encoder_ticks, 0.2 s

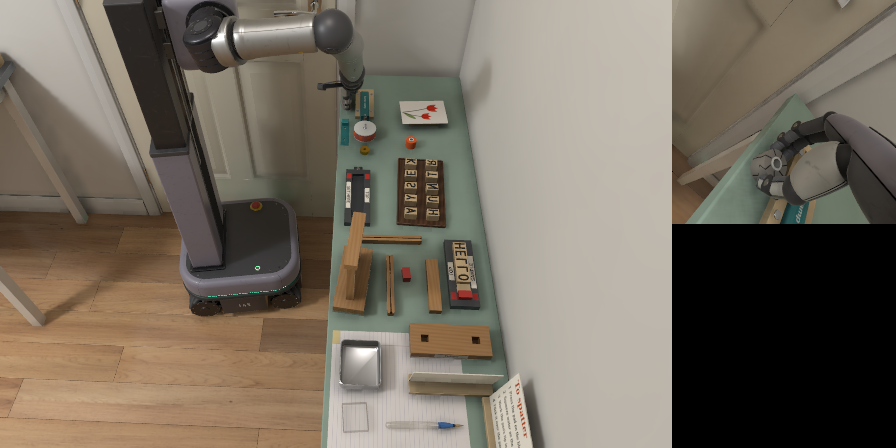R joints 107 17 34 105 -6 -3 -81, 409 40 25, 0 0 -100, 15 99 0, 24, tips 13 19 105, 20 56 105, 5 56 105, -8 36 47. Torso joints 802. Base. Camera 234 -1249 1075, 7 61 -79, 99 -11 0
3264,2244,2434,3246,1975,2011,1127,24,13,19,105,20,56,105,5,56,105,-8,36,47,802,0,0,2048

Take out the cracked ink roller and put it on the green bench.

3264,2245,2434,3246,1975,2008,1126,27,13,17,105,20,58,105,5,58,105,-8,36,47,802,0,0,2048
